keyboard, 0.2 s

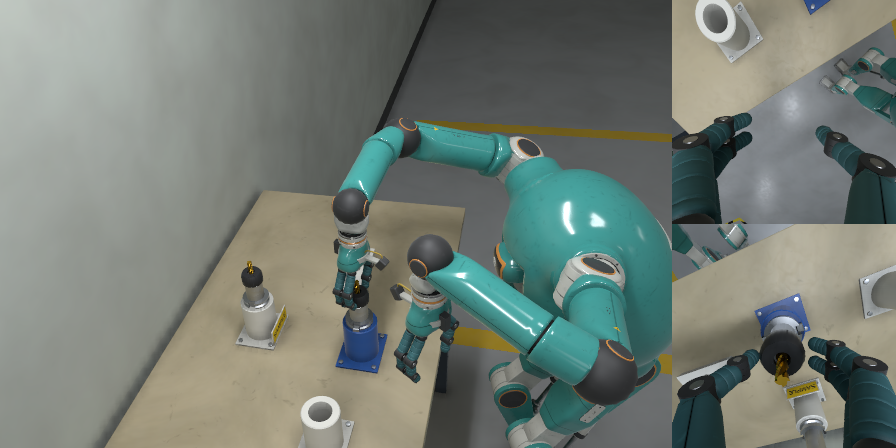R -26 972 1048, 0 100 0, -54 0 -84, 53, tips 0 -36 145, 12 34 147, -12 35 147. L 99 891 780, 0 100 0, 76 0 65, 70, tips 0 44 146, 12 -43 147, -12 -43 147. Base. Camera 1163, -4 60 80, 100 7 0

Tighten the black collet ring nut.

R> q22
